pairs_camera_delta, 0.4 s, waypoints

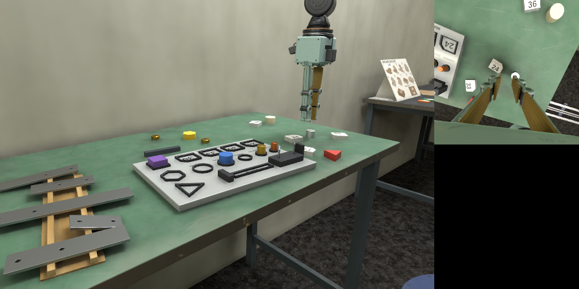R 307 -104 1010, -1 96 29, 66 -21 72, 34. Base. Camera 1153, 0 -95 -31

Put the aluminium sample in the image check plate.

position x=+19 y=+5 z=+26 rotation rx=+1.0 ry=+0.3 rz=-0.9
